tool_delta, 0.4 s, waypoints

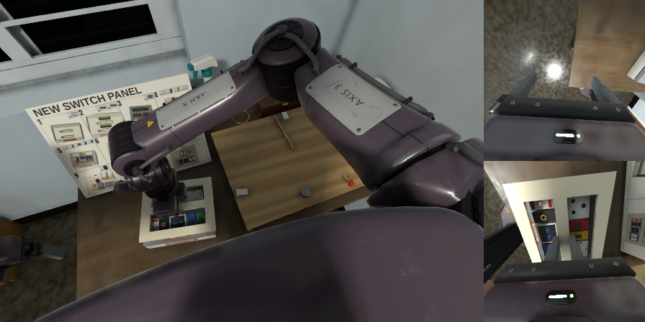R -177 601 200, 1 100 0, -15 0 99, 20. L -487 570 52, 0 100 0, 94 0 34, 110. Base. Head -20 60. Camera 696, 0 87 50, 100 0 0

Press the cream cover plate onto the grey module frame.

R507498508499500499480 L500501500500500500500 B500500500
